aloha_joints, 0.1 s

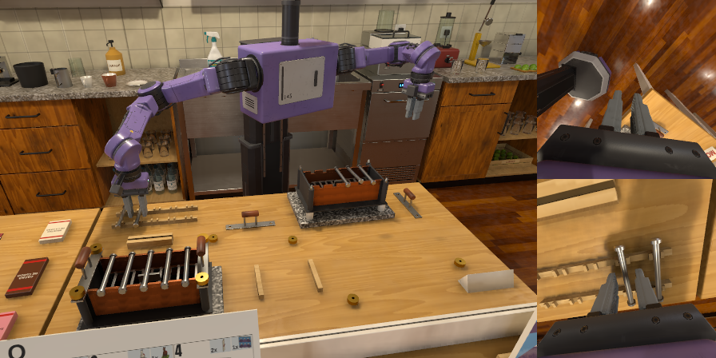R joints 110 137 65 106 42 101 -34, 171 -639 33, -1 0 -100, -41 -91 0, 30. L joints 107 88 83 131 -42 -121 -2, 370 331 213, 0 0 -100, 100 6 0, 18. Torso joints 751. Base. Camera 1112 -771 636, -73 47 -49, 54 84 0
[1.864, 1.539, 1.457, 2.282, -0.726, -2.106, -0.037, 0.19, 1.914, 2.395, 1.133, 1.848, 0.727, 1.760, -0.594, 0.32, 0.751, 0.000, 0.000, 0.000]

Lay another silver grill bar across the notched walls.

[1.863, 1.539, 1.457, 2.282, -0.727, -2.106, -0.037, 0.20, 1.928, 2.400, 1.107, 1.840, 0.722, 1.736, -0.587, 0.32, 0.751, 0.000, 0.000, 0.000]
